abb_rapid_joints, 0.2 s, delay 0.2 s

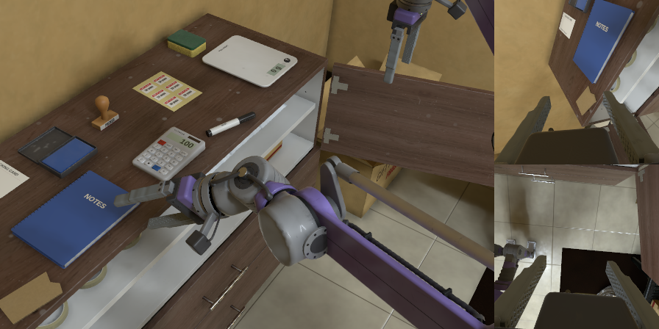R joints 43 21 62 8 82 -44, 375 -519 1034, 0 0 -100, 0 -100 0, 80. L joints -25 4 97 -59 45 -3, 567 54 976, 81 25 -53, -40 -43 -81, 70. Torso joints 167. Camera 74 485 1681, 40 -61 -68, -82 -57 3
T_ROB_R: MoveAbsJ [43.2,20.8,61.7,7.9,82.0,-43.7], vmax, fine, tool0;
T_ROB_R: g_MoveTo 80.0;
T_ROB_L: MoveAbsJ [-24.6,3.8,97.0,-58.9,44.6,-2.5], vmax, fine, tool0;
T_ROB_L: g_MoveTo 70.0;
Set_torso [167.2];

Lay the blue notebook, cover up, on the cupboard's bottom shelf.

T_ROB_R: MoveAbsJ [45.9,24.7,60.2,8.1,82.2,-46.4], vmax, fine, tool0;
T_ROB_L: MoveAbsJ [-22.8,5.4,106.3,-71.9,33.1,-4.4], vmax, fine, tool0;
